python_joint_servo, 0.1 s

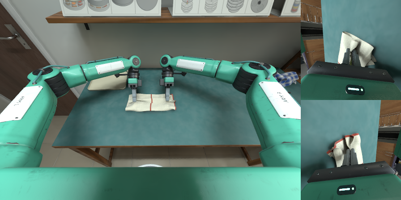R joints 86 22 -98 76 123 -105 -36, 540 -100 808, -67 -1 -74, -74 -2 67, 2. L joints 83 23 -93 77 120 -105 -30, 535 92 805, -66 -2 -75, 75 2 -66, 8. Torso joints 500. Base. Head 0 50. Camera 132 0 1286, 64 0 -77, 0 -100 0
right.servo_j([1.506, 0.388, -1.719, 1.330, 2.144, -1.826, -0.626])
right.gripper.move(0.002)
left.servo_j([1.446, 0.397, -1.626, 1.352, 2.091, -1.837, -0.531])
left.gripper.move(0.008)
torso.move(0.500)
base.move(0.000, 0.000, 0.000)
head.move(-0.002, 0.874)

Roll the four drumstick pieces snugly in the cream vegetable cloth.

right.servo_j([1.501, 0.381, -1.721, 1.313, 2.134, -1.824, -0.635])
right.gripper.move(0.000)
left.servo_j([1.441, 0.388, -1.627, 1.330, 2.085, -1.841, -0.545])
left.gripper.move(0.005)
head.move(-0.002, 0.871)
